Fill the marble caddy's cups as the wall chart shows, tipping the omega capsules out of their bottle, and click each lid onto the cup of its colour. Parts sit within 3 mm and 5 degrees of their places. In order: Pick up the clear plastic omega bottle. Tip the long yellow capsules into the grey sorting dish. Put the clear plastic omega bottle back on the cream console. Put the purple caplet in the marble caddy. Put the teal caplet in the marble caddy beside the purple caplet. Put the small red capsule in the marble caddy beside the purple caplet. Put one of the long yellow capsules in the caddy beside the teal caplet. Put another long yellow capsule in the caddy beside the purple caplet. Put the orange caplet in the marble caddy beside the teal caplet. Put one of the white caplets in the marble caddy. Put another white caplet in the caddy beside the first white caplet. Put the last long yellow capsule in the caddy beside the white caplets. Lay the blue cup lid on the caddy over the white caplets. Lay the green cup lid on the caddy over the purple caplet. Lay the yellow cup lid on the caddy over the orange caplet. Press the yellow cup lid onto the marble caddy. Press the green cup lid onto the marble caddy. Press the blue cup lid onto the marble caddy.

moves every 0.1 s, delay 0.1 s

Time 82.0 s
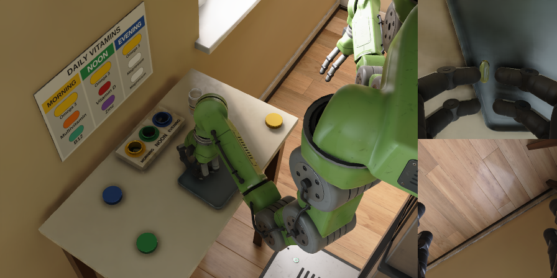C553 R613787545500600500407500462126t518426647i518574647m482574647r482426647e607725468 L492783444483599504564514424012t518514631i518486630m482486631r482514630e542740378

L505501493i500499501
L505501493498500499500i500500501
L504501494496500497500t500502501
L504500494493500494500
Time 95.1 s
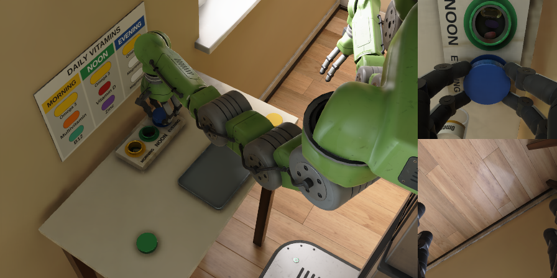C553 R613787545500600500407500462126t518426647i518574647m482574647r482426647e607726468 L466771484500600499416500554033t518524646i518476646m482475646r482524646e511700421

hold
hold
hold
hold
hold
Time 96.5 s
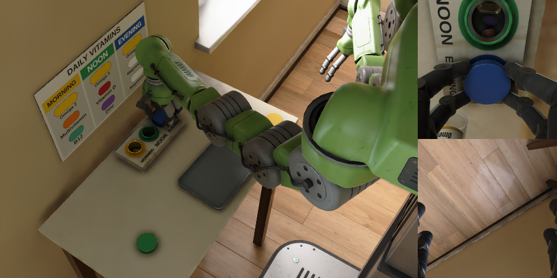C553 R613787545500600500407500462126t518426647i518574647m482574647r482426647e607726468 L466775484500600500417500555033t519524646i518475646m482475646r482524646e511701421

hold
hold
Lt500496499i500506499m500506499r500494499
Lt500499500i500501500m500501500r500499500
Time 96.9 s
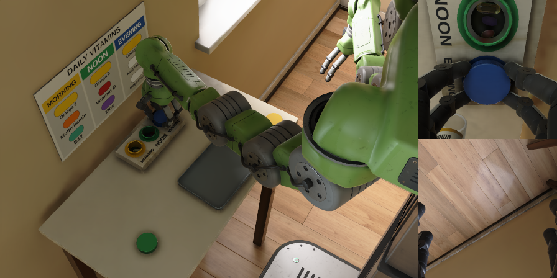C553 R613787545500600500407500462126t518426647i518574647m482574647r482426647e607726468 L466775484500600500417500555033t519524646i518475646m482475646r482524646e511701421

Lt500501500i500499500m500499500r500501500
Lt500502500i500499500m500499500r500502500
Lt500502500i500498500m500498500r500502500
Lt500503500i500498500m500497500r500502500
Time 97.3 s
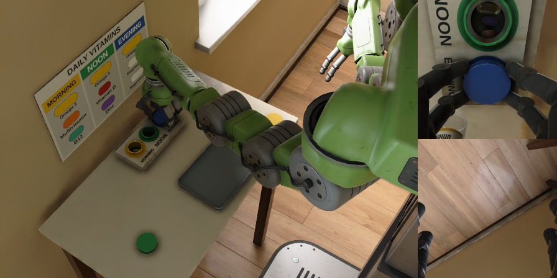C553 R613787545500600500407500462126t518426647i518574647m482574647r482426647e607726468 L466775484500600500417500555038t519527646i518473647m482473646r482527647e511701421

L501499499t500508500i500491500m500491500r500508500
Li500493500m500493500
hold
hold
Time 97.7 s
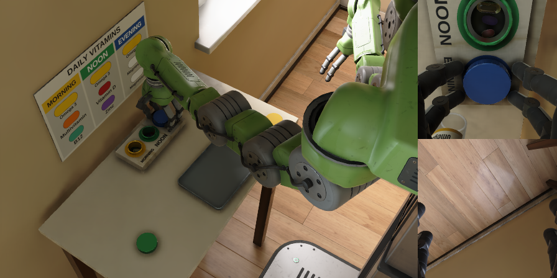C553 R613787545500600500407500462126t518426647i518574647m482574647r482426647e607726468 L466775484500600500417500555052t519534646i518466647m482466646r482534647e511701421

hold
hold
L500496497
L500491495
L500488486
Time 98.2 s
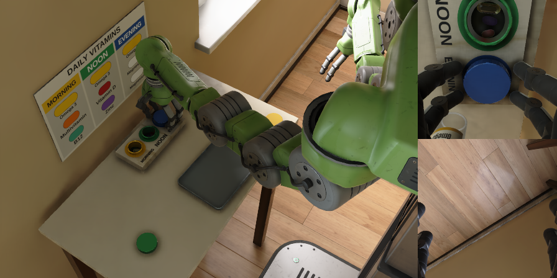C553 R613787545500600500407500462126t518426647i518574647m482574647r482426647e607726468 L466773483500600501416500555053t519535646i518466647m482465646r482534647e511702420

L500488473
L499490460
L498493448
L498497441
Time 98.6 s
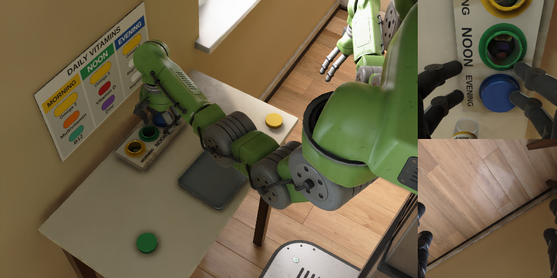C553 R613787545500600500407500462126t518426647i518574647m482574647r482426647e607726468 L466769469499600501417499555053t519535646i518466647m482465646r482535647e515712408

L498500438
L497501437
L497501437
L497501437
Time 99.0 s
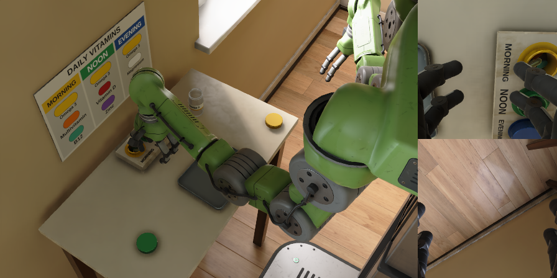C553 R613786545500600500407500462126t518426647i518574647m482574647r482426647e607726468 L465769443499600502416499555053t519535646i518466647m482465646r482535647e521720391

L498502437
L498502437
L497502437
L497502437
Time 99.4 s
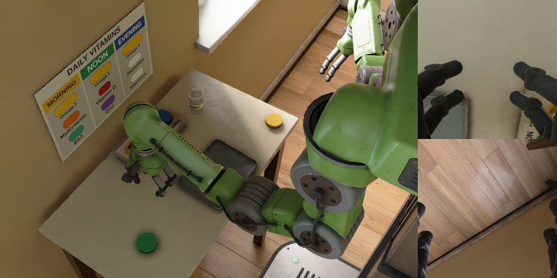C553 R613786545500600500407500462126t518426647i518574647m482574647r482426647e607726468 L464770418500600502416499555053t519535646i518466647m482465646r482535647e528723377

L497502437
L497503441
L498505449
L498507460
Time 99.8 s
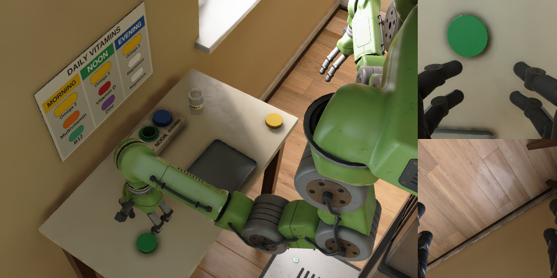C553 R613786545500600500407500462126t518426647i518574647m482574647r482426647e607726468 L463771394500600502416499555053t519535646i518466647m482465646r482535647e534724368

L499509472
L500508484
L500505494499500500500
L500501498
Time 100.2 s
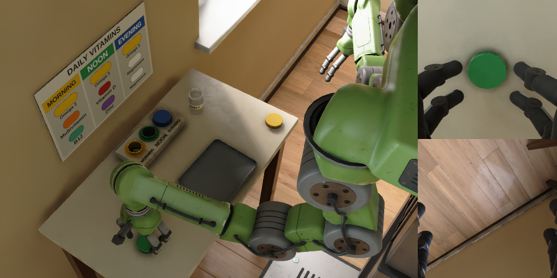C553 R613786545500600500407500462126t518426647i518574647m482574647r482426647e607726468 L462774387500600501417500555053t519535646i518466647m482465646r482535647e535725367

hold
hold
L501507499
L501514499500499500500
